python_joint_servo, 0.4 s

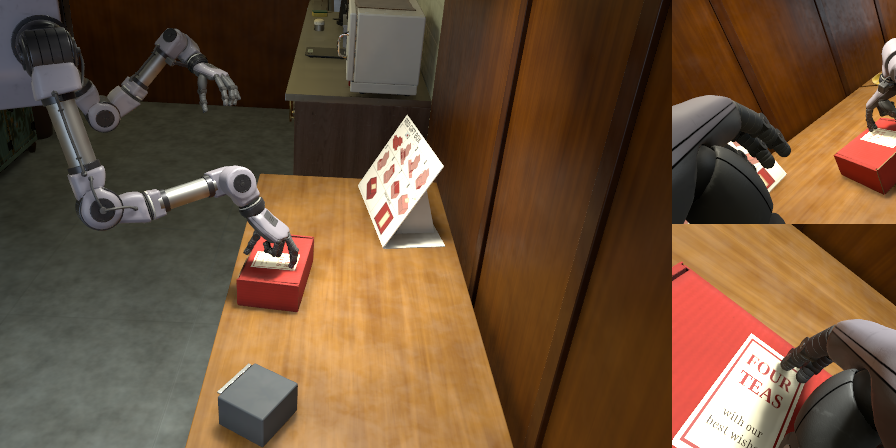R joints 2 20 96 2 -75 40, 459 -430 884, -12 9 -99, 79 -59 -14, 96, tips 15 -13 123, 26 106 124, 5 106 126, -11 40 66, -27 38 59. L joints 24 0 112 59 -99 -25, 512 74 1118, -4 -47 -88, -48 78 -40, 78, tips 15 0 125, 25 -93 125, 5 -93 125, -15 -93 122, -38 -93 107. Torso joints 561. Base. Camera -122 -1708 1763, 45 75 -49, 87 -49 5
right.servo_j([0.028, 0.344, 1.681, 0.032, -1.312, 0.699])
right.gripper.move(0.096)
right.move_thumb(0.015, -0.013, 0.123)
right.move_index(0.026, 0.106, 0.124)
right.move_middle(0.005, 0.106, 0.126)
right.move_ring(-0.011, 0.040, 0.066)
right.move_little(-0.027, 0.038, 0.059)
left.servo_j([0.416, -0.004, 1.956, 1.029, -1.724, -0.443])
left.gripper.move(0.078)
left.move_thumb(0.015, 0.000, 0.125)
left.move_index(0.025, -0.093, 0.125)
left.move_middle(0.005, -0.093, 0.125)
left.move_ring(-0.015, -0.093, 0.122)
left.move_little(-0.038, -0.093, 0.107)
torso.move(0.561)
base.move(0.000, 0.000, 0.000)

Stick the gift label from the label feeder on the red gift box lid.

right.servo_j([0.020, 0.318, 1.749, 0.012, -1.378, 0.698])
right.move_thumb(0.016, -0.013, 0.123)
right.move_middle(0.005, 0.107, 0.125)
right.move_little(-0.027, 0.038, 0.060)
left.servo_j([0.416, -0.001, 1.957, 1.032, -1.725, -0.441])
left.gripper.move(0.077)
